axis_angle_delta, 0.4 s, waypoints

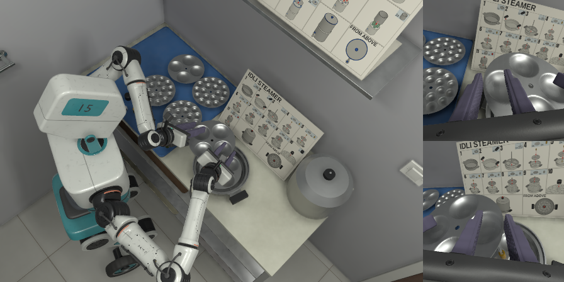R 525 -166 1090, 66 52 -54, 41 -85 -33, 39. L 459 -29 1087, 81 21 -54, 43 -84 32, 39. Base. Camera 124 -696 2394, 24 40 -88, 91 -42 6

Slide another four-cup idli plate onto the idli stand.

right position: -0.5 0.8 0.0; rotation: 0.57 0.34 0.74 1.5; gripper: 3.8
left position: 0.2 -0.6 0.1; rotation: -0.70 -0.37 -0.61 1.7; gripper: 3.8
base: 0.0 0.0 -1.2
